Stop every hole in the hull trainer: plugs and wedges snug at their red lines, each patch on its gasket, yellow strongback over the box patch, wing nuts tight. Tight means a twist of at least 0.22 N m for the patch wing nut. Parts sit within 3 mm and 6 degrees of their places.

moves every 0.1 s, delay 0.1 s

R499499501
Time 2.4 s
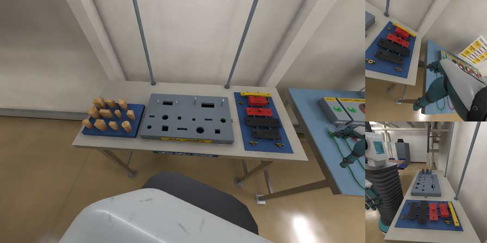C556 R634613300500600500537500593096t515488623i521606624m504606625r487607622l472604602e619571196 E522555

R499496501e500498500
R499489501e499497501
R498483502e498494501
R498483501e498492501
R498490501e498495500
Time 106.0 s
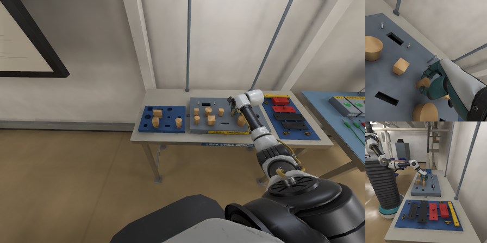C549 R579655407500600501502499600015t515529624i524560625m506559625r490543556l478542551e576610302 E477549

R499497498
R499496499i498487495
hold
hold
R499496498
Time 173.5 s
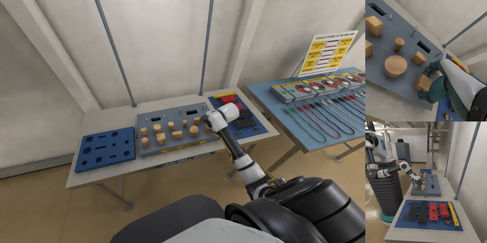C549 R536654376501600497474504597050t515514624i524579625m506578625r490542558l478541553e566626281 E477549

Ri500501500l500500503
R501492499t500496500i500504500m500505500l500501503
R505479501r500500502l500500502
R519474506r500500502
R540480512501500500500r500500502
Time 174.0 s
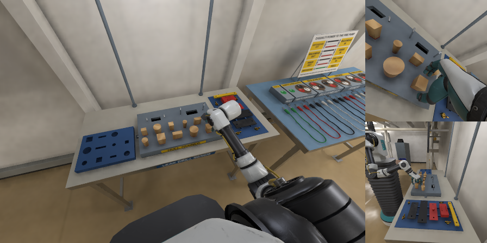C549 R539648377501600497474503597059t515510624i523584626m506584625r490540564l478540558e572623284 E477549

R557489517r500500502l501500501
R564495519501500500500r500500502
R564497519501500501500
R563497519502500501500l500499501
R564498520
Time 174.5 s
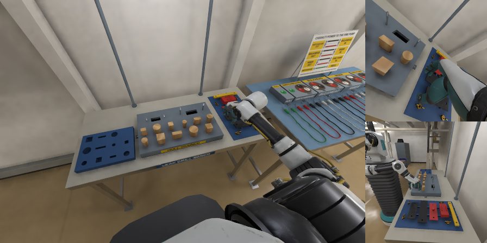C549 R571646387500600498474502597059t515509624i523584626m506584625r490540566l479540559e598599287 E477549

R563502520
R558512519
R545528514502500500500
R526537507
R510534502
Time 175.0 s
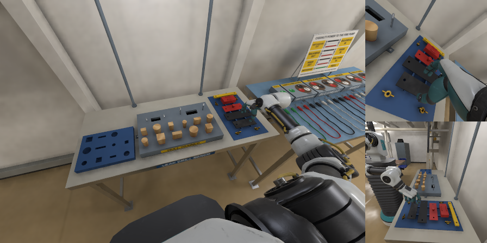C549 R597656396499600500474500597059t515509624i523584626m506584625r490540566l478539560e595597293 E477549

R500524499
R497510498
hold
hold
hold
hold
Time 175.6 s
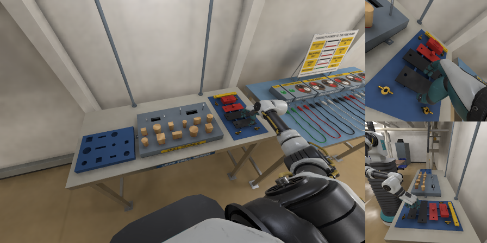C549 R597662396500600500474500597059t515509624i523584626m506584625r490540566l478539560e592601294 E477549

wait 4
R498502499
R498507499499499500500
R498510499
R498511498500499500500
R499509499
